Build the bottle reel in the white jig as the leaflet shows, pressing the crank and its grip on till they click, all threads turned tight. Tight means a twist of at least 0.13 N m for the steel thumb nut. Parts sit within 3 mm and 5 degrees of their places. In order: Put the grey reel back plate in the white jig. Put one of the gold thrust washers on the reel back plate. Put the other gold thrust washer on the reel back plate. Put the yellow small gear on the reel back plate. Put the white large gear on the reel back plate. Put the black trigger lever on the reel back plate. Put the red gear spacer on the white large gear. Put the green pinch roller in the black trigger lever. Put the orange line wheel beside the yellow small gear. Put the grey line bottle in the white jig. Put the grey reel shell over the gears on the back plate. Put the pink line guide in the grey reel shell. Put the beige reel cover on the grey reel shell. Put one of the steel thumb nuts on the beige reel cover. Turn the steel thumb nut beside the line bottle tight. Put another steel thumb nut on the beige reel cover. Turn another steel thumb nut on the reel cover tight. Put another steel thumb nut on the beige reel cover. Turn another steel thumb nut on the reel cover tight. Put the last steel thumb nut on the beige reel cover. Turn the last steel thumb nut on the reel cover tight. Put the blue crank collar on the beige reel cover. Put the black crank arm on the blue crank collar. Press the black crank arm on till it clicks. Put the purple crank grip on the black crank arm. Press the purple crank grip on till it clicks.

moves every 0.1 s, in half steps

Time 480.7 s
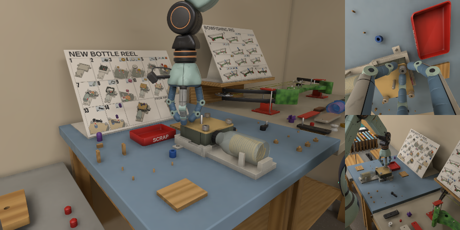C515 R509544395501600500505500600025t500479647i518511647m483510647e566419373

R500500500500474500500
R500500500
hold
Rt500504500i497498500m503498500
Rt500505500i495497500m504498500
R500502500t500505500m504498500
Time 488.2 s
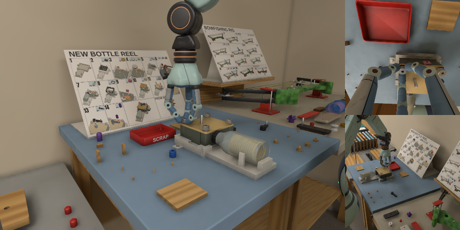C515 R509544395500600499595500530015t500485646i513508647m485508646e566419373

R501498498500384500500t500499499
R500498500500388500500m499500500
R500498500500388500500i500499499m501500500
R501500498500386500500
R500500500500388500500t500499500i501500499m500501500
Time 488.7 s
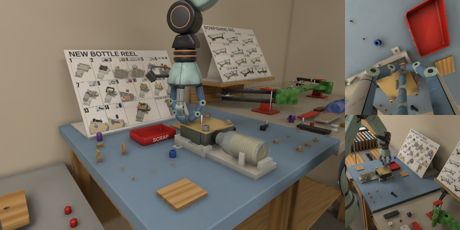C515 R509544395501600499518501598017t500484645i514509646m485509646e566419373

R500500500500386500500i501500500
R500500500500386500500
R500500500500388500500t500498501i501500501
R500500500500388500500
R500500500500388500500
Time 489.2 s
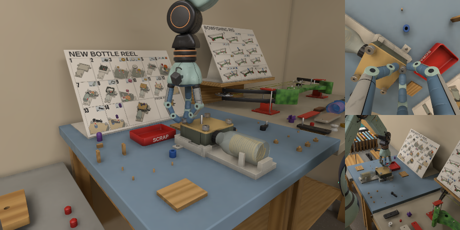C515 R509544395501600499429501571020t500483646i516509646m484509646e566419373

R500500500500386500500m499500500
R500500500500386500500t500499500
R500500500500388500500i501500500
R500500500500388500500
R500500500500394500500
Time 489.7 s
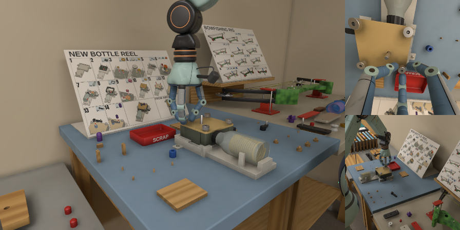C515 R509544395501600499408500461021t500481646i516509647m484509646e566419373

R500500500500436500500
R500502500500478500500
R500502500500496500500
R500500500
hold
Rt500504501i495498500m503498501
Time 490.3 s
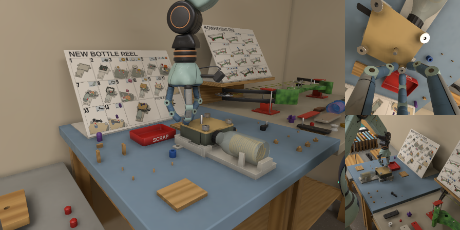C515 R509544395501600499423500436022t500481646i517509647m484509646e566419373

hold
R499500502500502500500t500505500i495498500m504498500
R501500503500508500500t500500499i495497500m505497500
R500500500500522500500t500500499i499499499m505497499
R500500500500558500500t500504499i496498498m503498498
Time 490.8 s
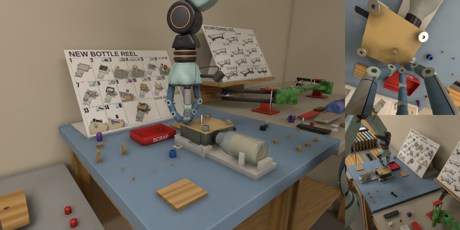C515 R509544395501600499418500443015t500483647i512507648m487508648e566419373

R500502500500594500500t500507498i494497496m505496496
R500502500500610500500m504496497
R500500500500616500500m505495497
R500500500500616500500
R500500500500616500500
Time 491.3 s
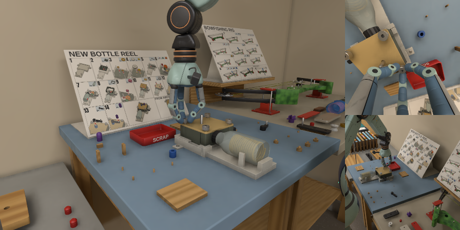C515 R509544395501600500404501528013t500485647i512507646m487508647e566419373

R500500500500616500500
R500500500500616500500
R501500498500614500500
R501500498500614500500
R500500500500616500500
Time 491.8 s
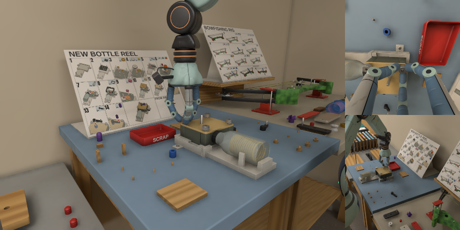C515 R509544395501600500492500600013t500485647i512508646m487508647e566419373

R500500500500614500500
R500500500500616500500
R500500500500616500500
R498500499502614501500
R500500500502614501500
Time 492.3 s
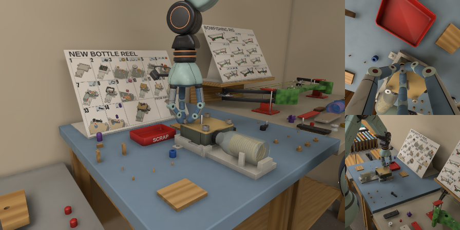C515 R509544395501600500585499553013t500486647i513505646m488509647e566419373

R501500498500616500500i492500497m504493497
R501500498500608500500
R500500500500568500500i491503497m503491497
hold
R500500500500504500500
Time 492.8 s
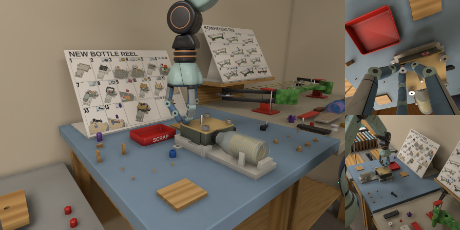C515 R509544395501600500599499483013t500486647i513507647m487506646e566419373

Ri491500497m505497497
hold
Rt500503499i494499498m504498498
Rt500501499i498500499m501499499
R500500500500492500500t500499500i501500500m499500500
R500500500500458500500t500497500i503502500m497501500
R500500500500424500500t500495500i504502500m495502500
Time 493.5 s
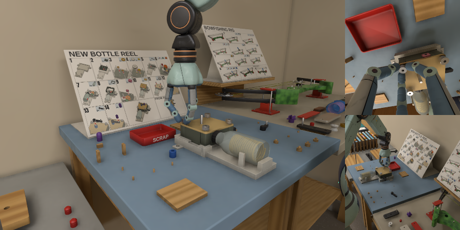C515 R509544395501600500600499497016t500484647i515508647m486506646e566419373

R500500500500410500500t500495500i504503500m496504500
R500500500500406500500i502501500
R500500500500406500500
R500502500500406500500
R500502500500406500500
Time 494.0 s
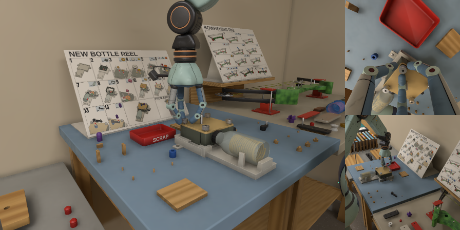C515 R509544395501600500566500575025t500480647i518510647m482508646e566419373

R500500500500406500500m501502501
R501500503500404500500m500505502
R501500503500412500500
R500500500500446500500m500501500
hold
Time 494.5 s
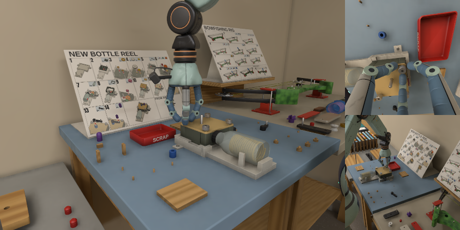C515 R509544395501600500495500600025t500480647i518510647m483511647e566419373

hold
hold
Rt500505500i495497500m504497500
hold
R502502501t500505500i495497500m505497500
Rt500505500i495497500m505497500
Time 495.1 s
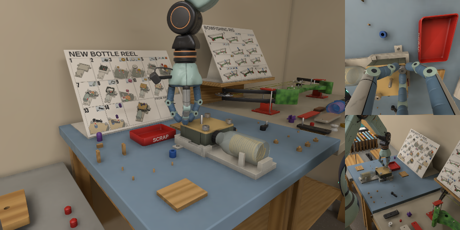C515 R509544395501600500494500600016t500484647i514508647m486509647e566419373

R500500500t500505500i495497500m500499500
Rt500508496i489494494m510494494
Rt500515491i480489486m519488487
Rt500521487i473485479m527484480
Ri475485480
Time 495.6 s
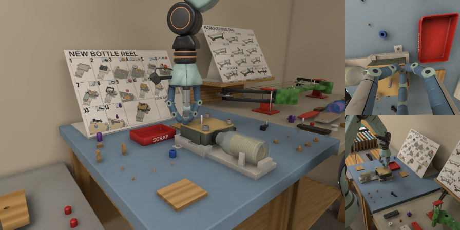C515 R509544395501600500494500600011t500486646i511507647m488508646e566419373

Rt500520488i476485481m524484482
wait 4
R500498500500510500500
R500498500500526500500
R500500500500538500500
R500500500500542500500m522483483
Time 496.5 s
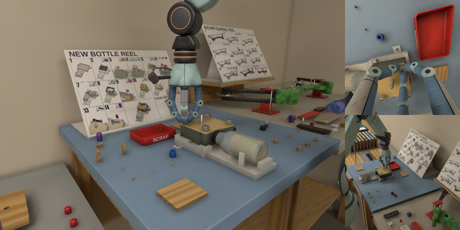C515 R509544395501600500507500600011t500486646i512506646m490509646e566419373

R500498500500542500500
R500498500500542500500i473488481m519481483
R498498499500542500500
R498498499500542500500
R500498500500542500500i471490481m519481484
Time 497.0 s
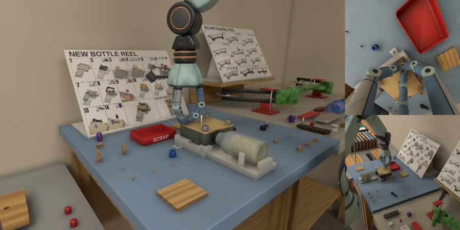C515 R509544395501600500549500587011t500487646i514503646m490509646e566419373

R500498500500542500500
R501500498500532500500i472494482m519479483
hold
Ri471496483m518477483
hold
Ri471497483m518476483
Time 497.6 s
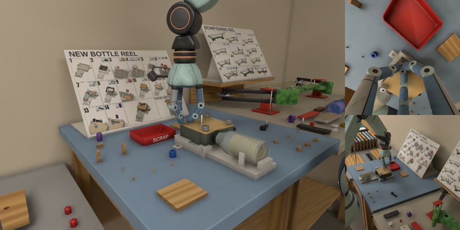C515 R509544395501600500567500574010t500487646i513501645m491510646e566419373

R502498501500508500500i470498482
R502498501500520500500t501519488i470499482m517475482
R500500500500520500500
R501500498
R501500498500504500500t501519489i470499482m517474482
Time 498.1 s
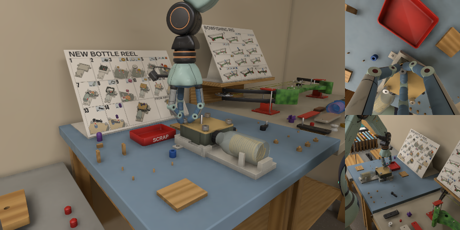C515 R509544395501600500574500567010t500487645i512502646m490510646e566419373

hold
Rt501519489i470500482m517473482
R503498499500502500500
R503498499500512500500t501519489i470501483m517473482
R503500499500522500500
